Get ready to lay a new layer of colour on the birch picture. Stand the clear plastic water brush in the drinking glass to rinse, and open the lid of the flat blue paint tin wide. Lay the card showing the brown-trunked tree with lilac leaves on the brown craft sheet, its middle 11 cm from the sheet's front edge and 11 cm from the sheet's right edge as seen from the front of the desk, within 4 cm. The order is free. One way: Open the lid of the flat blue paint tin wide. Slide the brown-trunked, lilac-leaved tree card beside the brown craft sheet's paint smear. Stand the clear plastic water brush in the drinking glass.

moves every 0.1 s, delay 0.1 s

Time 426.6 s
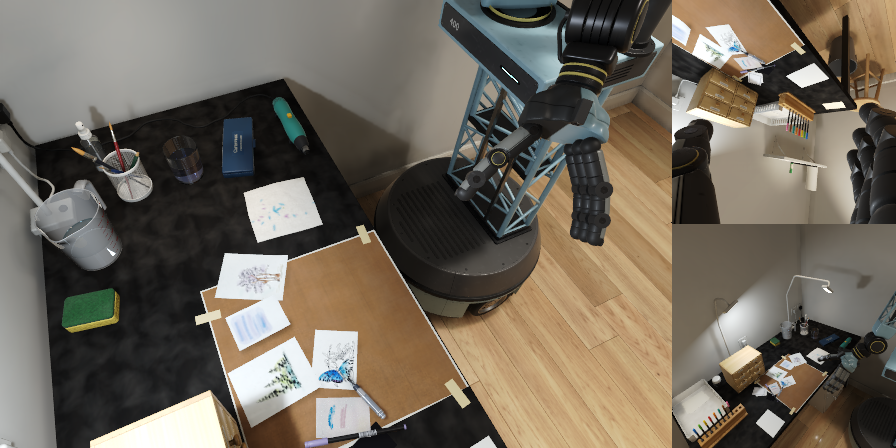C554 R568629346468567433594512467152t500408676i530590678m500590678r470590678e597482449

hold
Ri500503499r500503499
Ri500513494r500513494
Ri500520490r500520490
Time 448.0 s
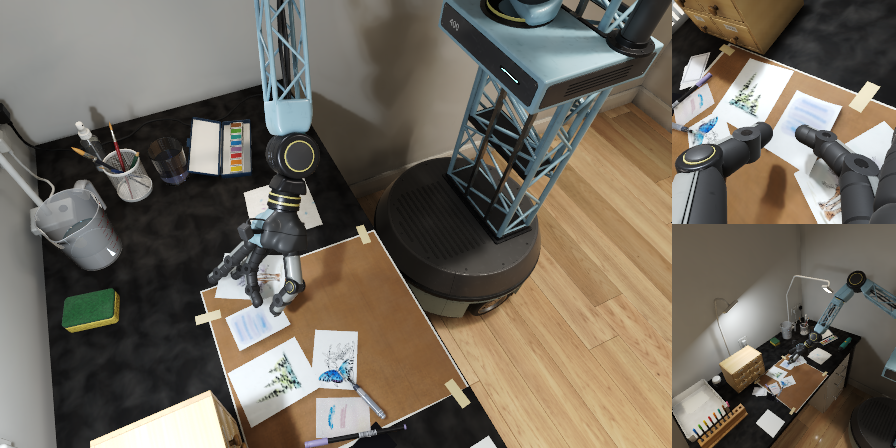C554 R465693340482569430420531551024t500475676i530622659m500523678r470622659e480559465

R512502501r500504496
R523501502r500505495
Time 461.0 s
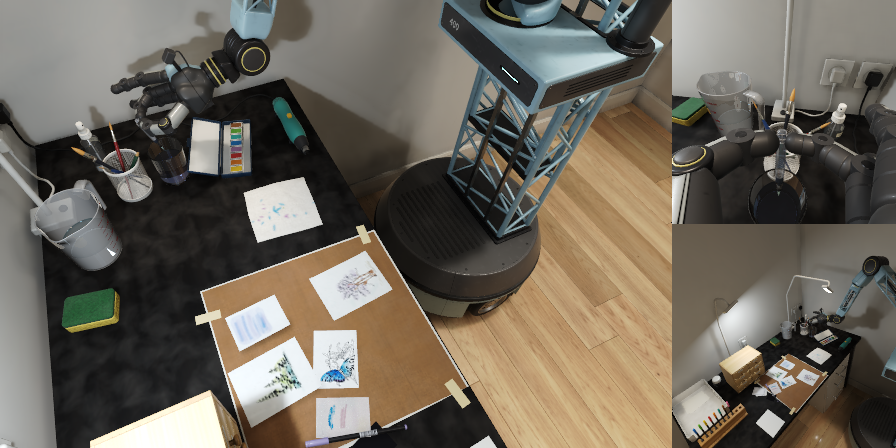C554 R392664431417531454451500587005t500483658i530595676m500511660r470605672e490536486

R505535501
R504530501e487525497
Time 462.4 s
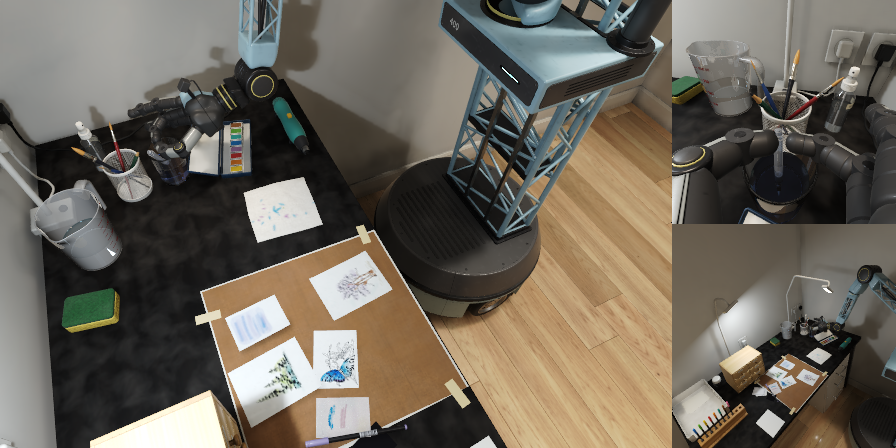C554 R394681431417531454451500587006t500482658i530596676m500512660r470604673e483550486

R507483504t500492500i500516490m500509500r500512492
R511476506500500499500t500490500i500515489m500511500r500509493
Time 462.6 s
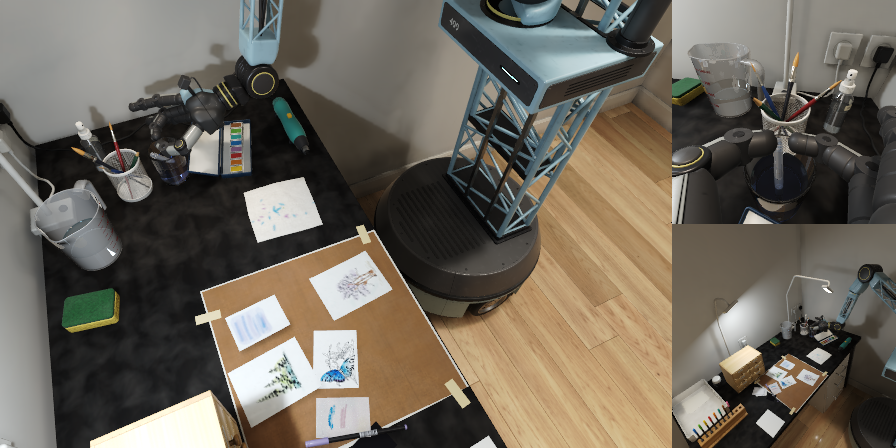C554 R395678432417531454451500587013t500480658i530609669m500516660r470614666e483548486

R515471508501500497500t500499500i500513490m500501500r500507494
R521468511503500494500t500499500m500501500
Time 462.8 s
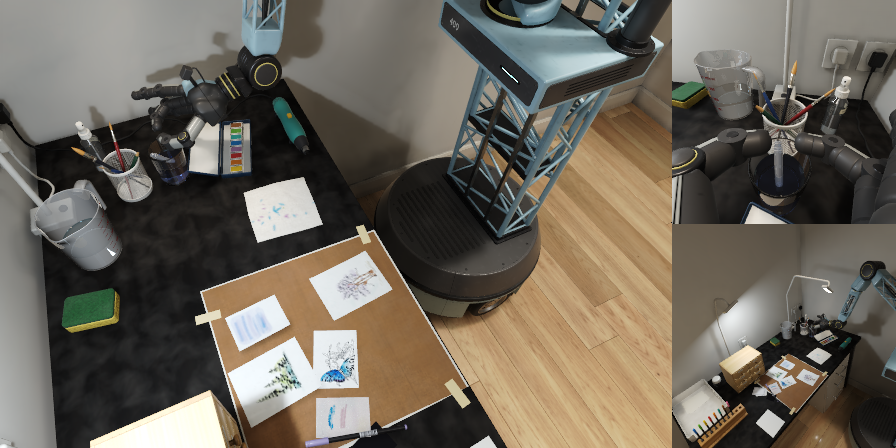C554 R397673434417532454452500587025t500474658i530617663m500522660r470619662e486543487

R525467514505500491500t500497500i500505496m500503500r500505496
R528467516506500490500t500492501m500508500e538450516
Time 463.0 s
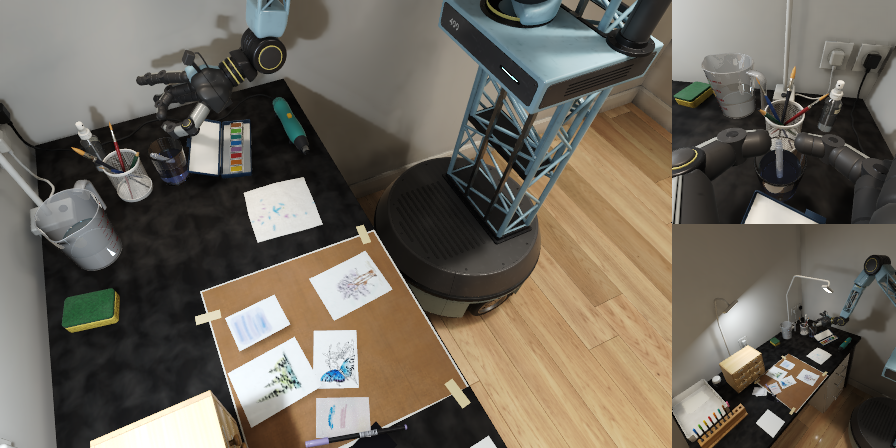C554 R401668435418536455452500588022t500475658i530622659m500521660r470620661e491534488

R528468516507499489500t500490500m500510500r500504496e541452518
R525473514506499489500t500488504m500511502
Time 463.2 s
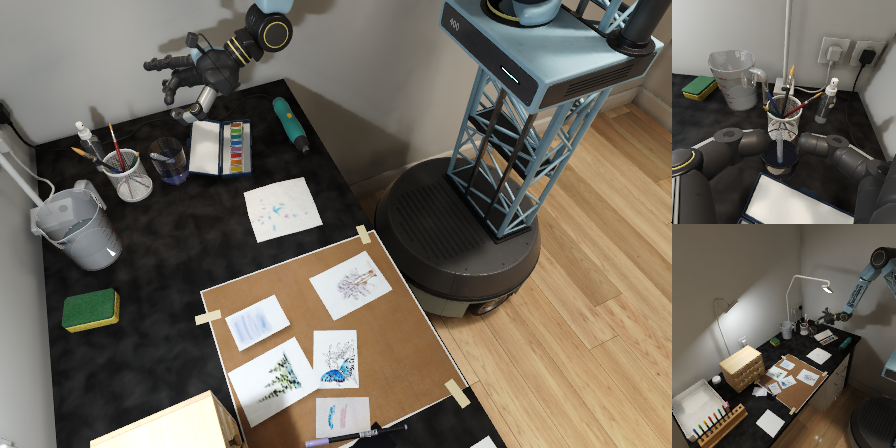C554 R407661439421543457452500588029t500472658i530624657m500525660r470623659e499524491

R520478510505499491500t500488509m500511507
R512488506503500495500t500488513m500510511
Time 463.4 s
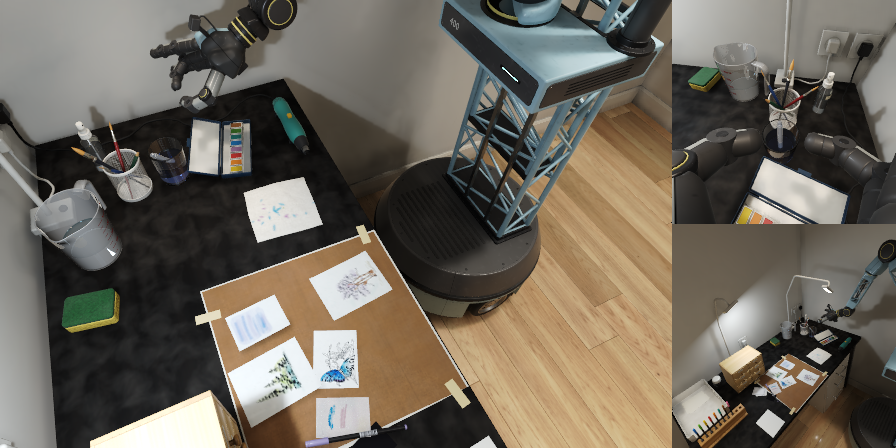C554 R413655442425551458452500588042t500466659i530624657m500531660r470624657e508514493

R503495503501500498500t500490514m500507513
Rt500490509m500511511
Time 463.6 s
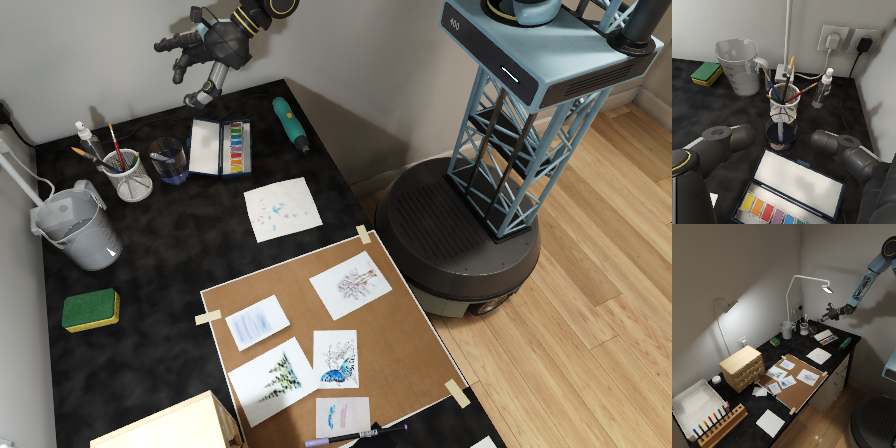C554 R416652444427555460452500588058t500458666i530624657m500539667r470624657e512510493

Rt500490505m500512507
Rt500491501m500511502
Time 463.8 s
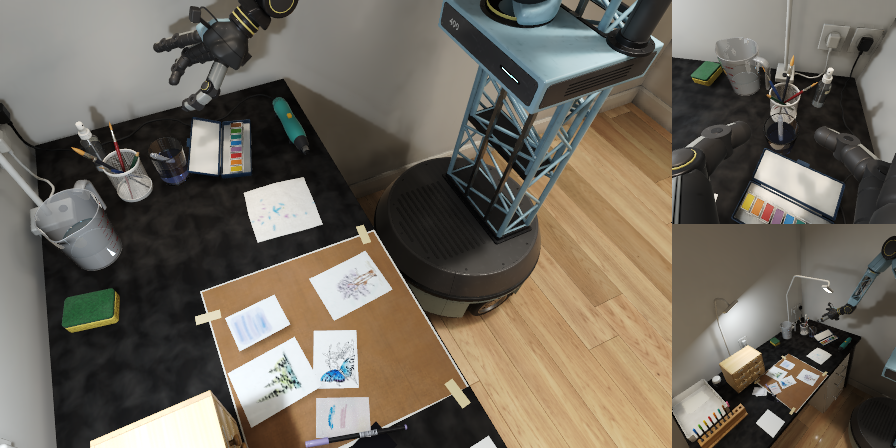C554 R416652444427556460451500587074t500450675i530624657m500547677r470625657e513510494

Rt500495500m500506500
Rt500499499m500503500
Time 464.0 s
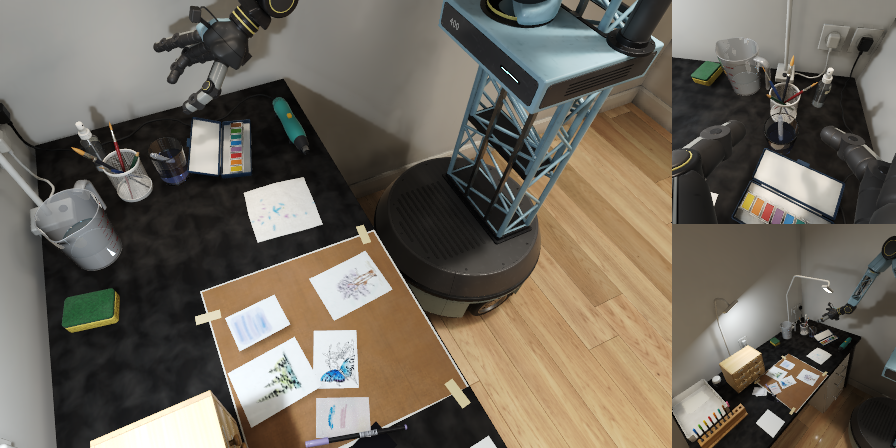C554 R416652444427556460451500587087t500443676i530624657m500554678r470625657e513510494

Rt500500499
hold
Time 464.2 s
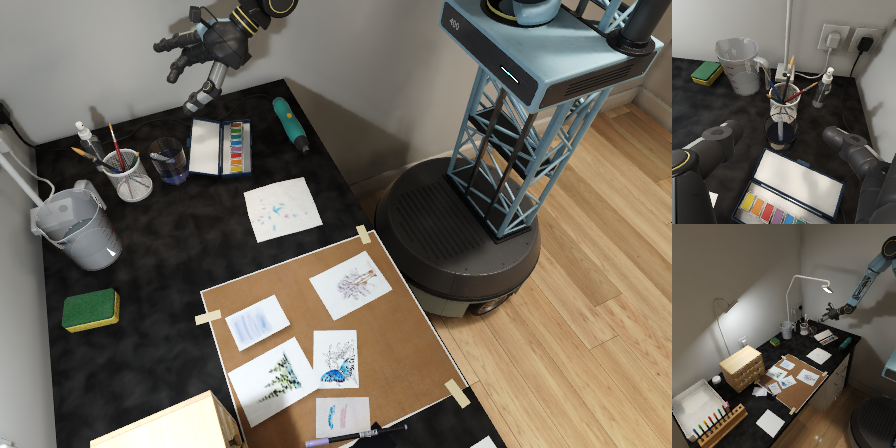C554 R416652444427556460451500587089t500443676i530624657m500555678r470625657e513510494

Rt500499500
hold
